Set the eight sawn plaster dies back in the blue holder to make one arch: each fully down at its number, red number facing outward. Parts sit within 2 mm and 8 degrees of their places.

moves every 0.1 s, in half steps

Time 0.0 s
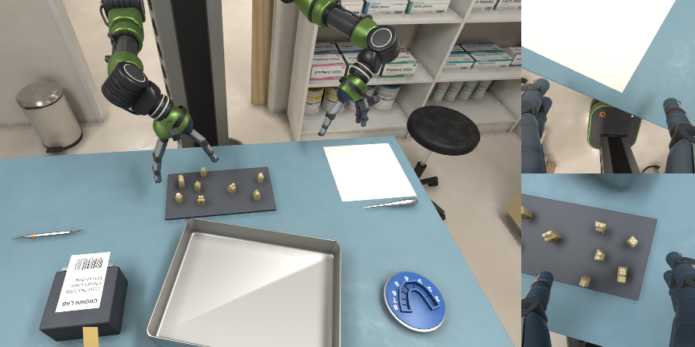C548 R458657393519593469409504458126t500425646i512574647m488574647e410596487 L564657436496599485413489452126t500575645i512426647m488426647e529590520

R499498502 L499498502t500499500i500501500m500501500
R502480492495500497500 L501482498495500496500t500491500i500509500m500509500
R506454478488500497500 L504456495487500490500t500488500i500512500m500512500
R508430468482500496500 L505432494481500484500t500489500i500511500m500511500
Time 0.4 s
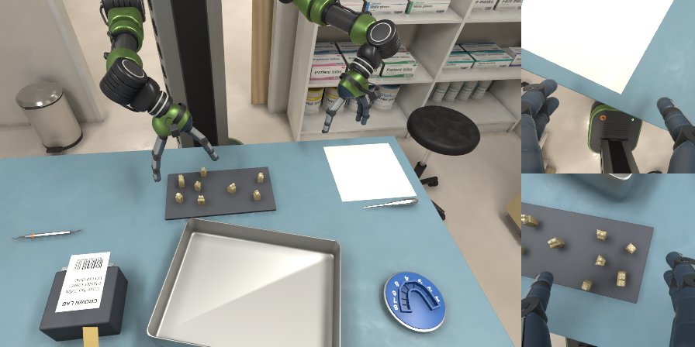C548 R459652390520591465409504458126t500425646i512574647m488574647e410596487 L565652435500598480413490452112t500565646i512436647m488436647e527591522

R506420468478500494500 L504418495476500480500t500489500i500511500m500511500
R505436476482500496500 L503414499476500480500t500489500i500511500m500511500
R501464487 L500414500477500483500t500489500i500511500m500511500
L499434502482500487500t500489500i500511500m500511500
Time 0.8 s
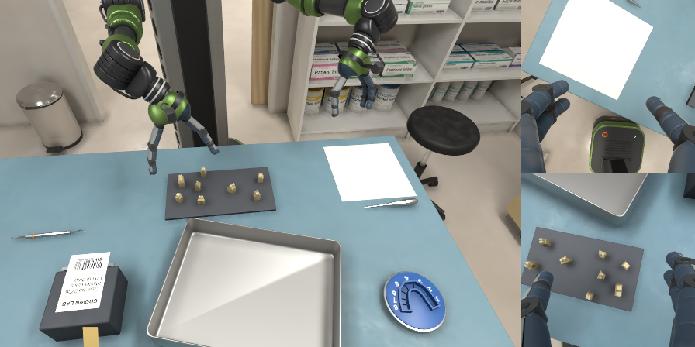C548 R460642386522587456409501458126t500425646i512574647m488574647e410596487 L566637435511594466412493453087t500553646i512449647m488449647e522594528

L497464501t500489500i500511500m500511500
Lt500489500i500511500m500511500
Lt500489500i500511500m500511500
L499498502t500489500i500512500m500512500
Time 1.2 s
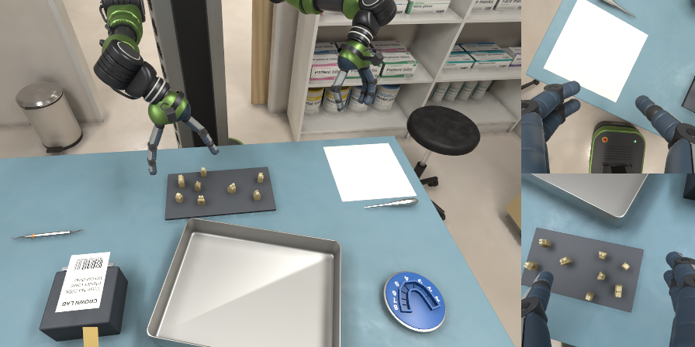C548 R460642386522587456409501458126t500425646i512574647m488574647e410596487 L566634434513592464412494453061t500539646i512462647m488462647e521594530

R499498502 Li500507500m500507500
Lt500491498i500507499m500507499
Lt500496500i500504500m500504500
R498496504 L498498504t500492498i500507499m500507499
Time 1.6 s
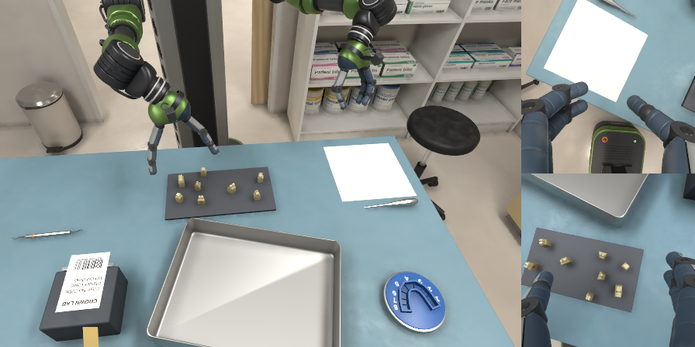C548 R460642386522587456409501458126t500425646i512574647m488574647e410596487 L566634434512592464412494453044t500531645i512469647m488469647e521594530

Lt500482495i500514497m500514497
L498498504t500495499i500504499m500504499
Lt500505502i500497501m500497501
hold
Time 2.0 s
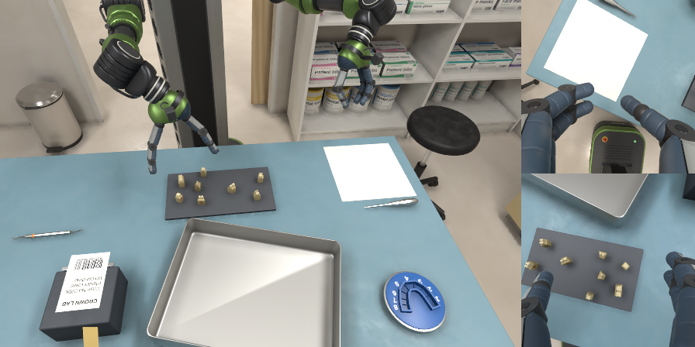C548 R460641386522587456409501458126t500425646i512574647m488574647e410596487 L566634435512592464412494453034t500526645i512474646m488474646e521594530

Lt500507502
hold
B500503495
B500507487
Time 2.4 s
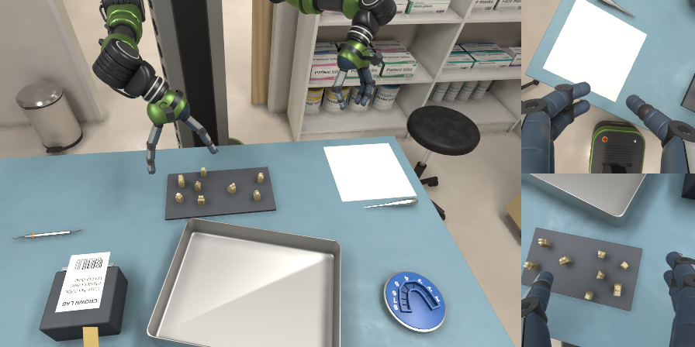C548 R458641386521587456409502459126t500425646i512574647m488574647e410596487 L565634434512592464411494454041t500530646i512471647m488471647e521594530

B499511479
B499515471
B499520464
B499524456
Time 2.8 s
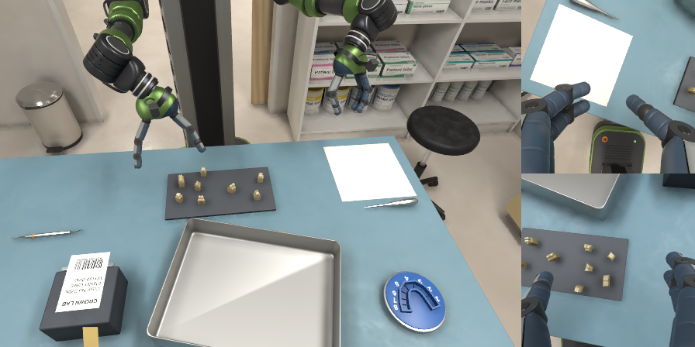C548 R450641389517587454405502468126t500425646i512574647m488574647e411596494 L561634426509592463407494463041t500530646i512471647m488471647e525594527

B499527449
B500531443
B500534437
B500536432
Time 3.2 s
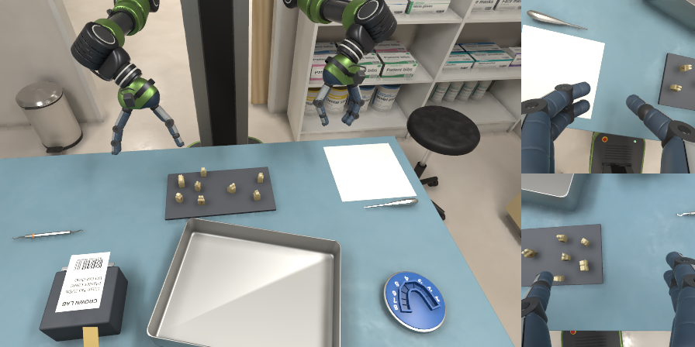C548 R435641397508587452401502486126t500425646i512574647m488574647e416596506 L550634413502592462402494481041t500530646i512471647m488471647e534594519

B500538428
B500541425
B499542422
B500543420
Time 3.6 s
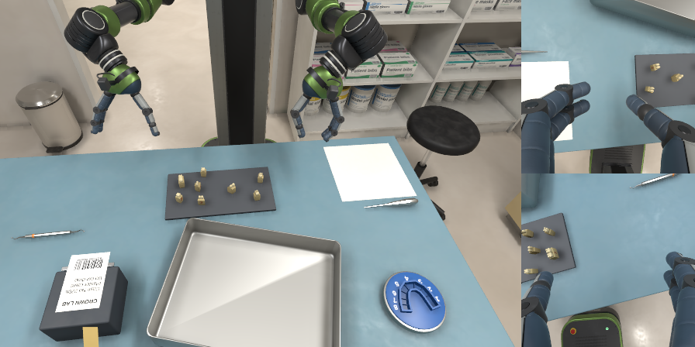C548 R418641412497587451400502509126t500425646i512574647m488574647e425596522 L534634400493592462400494504041t500530646i512471647m488471647e543594507

B500543419
B500544418
B500543419
B500542421
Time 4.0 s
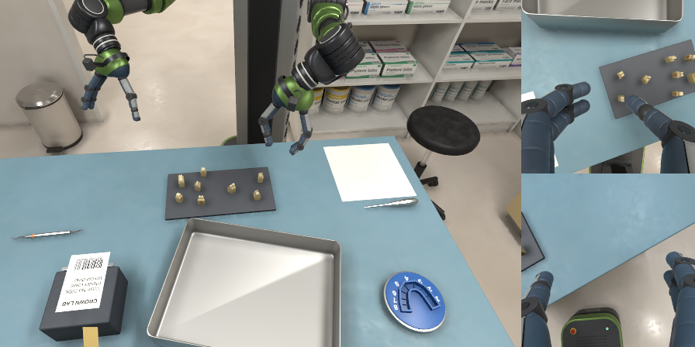C548 R404641431485587454406501534126t500425646i512574647m488574647e438596536 L514634391483592465404494529041t500530646i512471647m488471647e549594492

B500541424
B500539427
B500536432
B500534437
